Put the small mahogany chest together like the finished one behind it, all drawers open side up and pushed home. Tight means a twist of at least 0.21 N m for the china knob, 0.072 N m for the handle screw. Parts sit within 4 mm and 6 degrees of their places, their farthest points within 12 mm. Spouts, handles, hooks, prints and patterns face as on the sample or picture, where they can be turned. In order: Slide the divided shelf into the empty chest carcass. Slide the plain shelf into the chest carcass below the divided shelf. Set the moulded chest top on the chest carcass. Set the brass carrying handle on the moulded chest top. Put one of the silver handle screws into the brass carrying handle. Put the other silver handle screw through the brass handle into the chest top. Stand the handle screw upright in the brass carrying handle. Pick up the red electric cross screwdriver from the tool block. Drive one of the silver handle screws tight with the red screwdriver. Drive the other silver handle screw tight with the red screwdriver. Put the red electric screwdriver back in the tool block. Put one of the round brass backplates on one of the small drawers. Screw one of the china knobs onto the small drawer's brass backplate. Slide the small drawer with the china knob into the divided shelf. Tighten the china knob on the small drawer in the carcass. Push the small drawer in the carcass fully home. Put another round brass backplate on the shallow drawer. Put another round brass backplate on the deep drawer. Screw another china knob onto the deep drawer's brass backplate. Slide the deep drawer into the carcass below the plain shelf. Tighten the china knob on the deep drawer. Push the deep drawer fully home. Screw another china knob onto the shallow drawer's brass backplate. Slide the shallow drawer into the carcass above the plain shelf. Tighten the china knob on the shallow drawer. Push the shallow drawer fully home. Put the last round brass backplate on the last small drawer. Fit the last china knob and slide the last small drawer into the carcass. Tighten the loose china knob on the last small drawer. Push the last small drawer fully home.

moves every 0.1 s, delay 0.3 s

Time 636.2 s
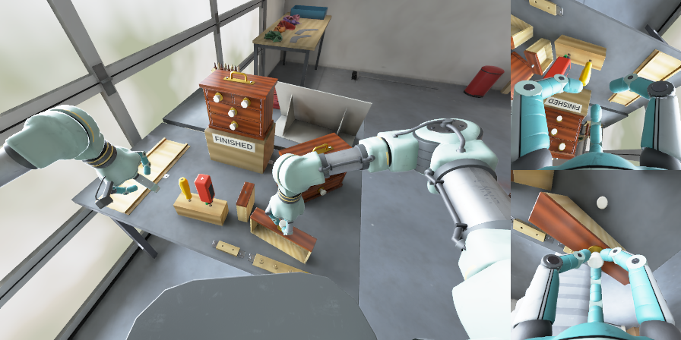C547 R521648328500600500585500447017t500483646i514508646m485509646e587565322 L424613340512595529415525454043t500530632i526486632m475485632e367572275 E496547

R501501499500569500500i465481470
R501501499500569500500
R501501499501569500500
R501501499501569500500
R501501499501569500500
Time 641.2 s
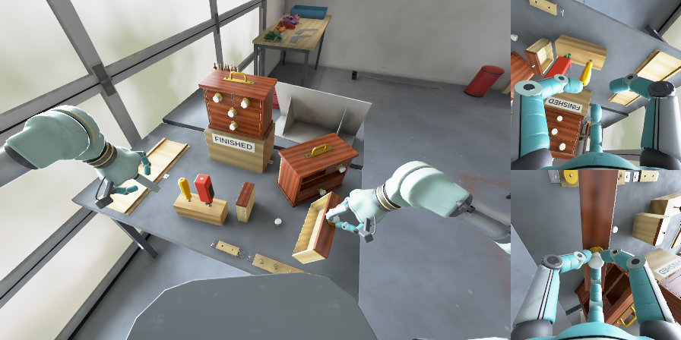C547 R561637325457587525460457581017t500484645i513509646m485509646e637585258 L424613340512595529415525454043t500530632i526486632m475485632e367572275 E496547

R523510501515518516500e507479476
R522511502517517517500
R522513503519516518500m537481468
R524516505523516519500
R526519509526516518500
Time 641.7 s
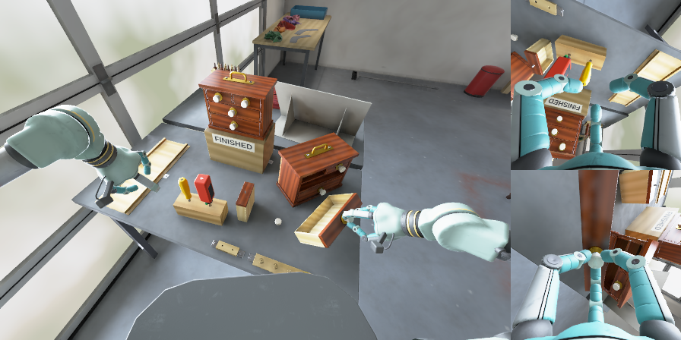C547 R572641327450568554497436577017t500484645i513509646m485509646e642574243 L424613340512595529415525454043t500530632i526486632m475485632e367572275 E496547

R524523516529515518500
R520526523530513518500
R512526528528510516500
R505523529524506513500
R499515521516503508500
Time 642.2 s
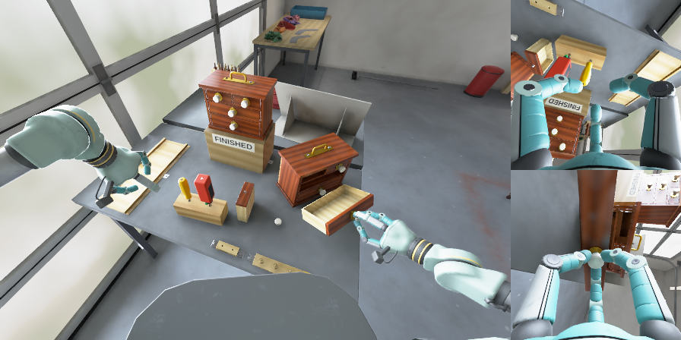C547 R583648333452531582530418548017t500484645i513509646m485509646e633598228 L424613340512595529415525454043t500530632i526486632m475485632e367572276 E496547

R498507511
R499500502503501502500
hold
hold
hold
